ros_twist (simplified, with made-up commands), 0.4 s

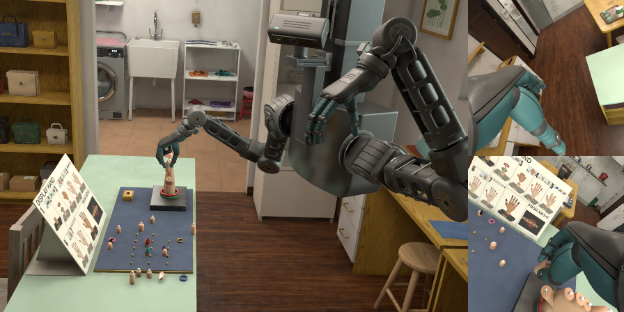R 347 -551 233, 3 4 -100, 93 -36 1, 10, tips 15 33 124, 24 58 126, 6 58 125, -10 43 56. L 338 408 672, 0 0 -100, -100 0 0, 96, tips 15 12 123, 21 -106 124, 4 -106 125, -13 -107 122. Base. Camera 980 1189 980, -44 -83 -35, -89 45 7

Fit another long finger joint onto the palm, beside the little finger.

right_twist: {linear: {x: -0.103, y: -0.227, z: 0.057}, angular: {x: 0.05, y: -0.01, z: -0.01}}
right_gripper: {position: 0.000}
right_thumb: {thumb_x: 0.000, thumb_y: -0.010, thumb_z: 0.001}
right_index: {index_x: 0.000, index_y: 0.005, index_z: 0.001}
right_middle: {middle_x: 0.001, middle_y: 0.003, middle_z: 0.001}
right_ring: {ring_x: 0.000, ring_y: -0.001, ring_z: 0.007}
left_twist: {linear: {x: 0.000, y: 0.000, z: 0.000}, angular: {x: 0.00, y: 0.00, z: 0.00}}
left_gripper: {position: 0.096}
left_thumb: {thumb_x: 0.000, thumb_y: 0.000, thumb_z: 0.000}
left_index: {index_x: 0.000, index_y: 0.000, index_z: 0.000}
left_middle: {middle_x: 0.000, middle_y: 0.000, middle_z: 0.000}
left_ring: {ring_x: 0.000, ring_y: 0.000, ring_z: 0.000}
cmd_vel: {linear: {x: 0.000, y: 0.000}, angular: {z: 0.000}}
